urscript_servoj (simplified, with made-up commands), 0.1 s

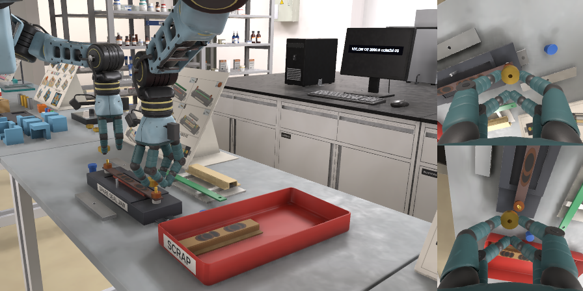R joints 92 46 -124 125 -109 63 -110, 342 -159 942, 0 0 -100, 98 21 0, 22, tips 19 -19 130, 19 19 130, -19 6 127, -19 -6 127. L joints 56 43 -83 118 -119 87 142, 367 120 948, 0 0 -100, 36 93 0, 22, tips 18 19 131, 19 -19 131, -19 -5 127, -19 6 127. Torso joints 830. Base. Camera -53 -843 1232, 60 75 -27, 78 -62 0
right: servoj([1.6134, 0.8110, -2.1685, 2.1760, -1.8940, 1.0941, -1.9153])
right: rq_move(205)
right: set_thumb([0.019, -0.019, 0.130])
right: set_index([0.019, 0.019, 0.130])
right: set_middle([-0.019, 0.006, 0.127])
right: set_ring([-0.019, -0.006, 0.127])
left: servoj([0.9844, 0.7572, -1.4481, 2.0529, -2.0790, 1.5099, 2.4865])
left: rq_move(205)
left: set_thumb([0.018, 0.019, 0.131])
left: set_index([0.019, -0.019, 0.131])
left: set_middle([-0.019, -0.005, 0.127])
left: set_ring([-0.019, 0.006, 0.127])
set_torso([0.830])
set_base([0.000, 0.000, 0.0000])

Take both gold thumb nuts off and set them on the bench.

right: servoj([1.5166, 0.9116, -2.1429, 2.2557, -2.0178, 1.1294, -1.1973])
right: rq_move(239)
right: set_thumb([0.019, -0.005, 0.126])
right: set_index([0.019, -0.002, 0.121])
right: set_middle([-0.019, -0.001, 0.123])
right: set_ring([-0.019, 0.001, 0.123])
left: servoj([0.9767, 0.8426, -1.4959, 2.1302, -2.1027, 1.4649, 2.2673])
left: rq_move(240)
left: set_thumb([0.018, 0.005, 0.126])
left: set_index([0.021, 0.003, 0.121])
left: set_middle([-0.019, 0.002, 0.123])
left: set_ring([-0.019, -0.001, 0.123])
set_torso([0.831])
set_base([0.000, 0.000, 0.0001])
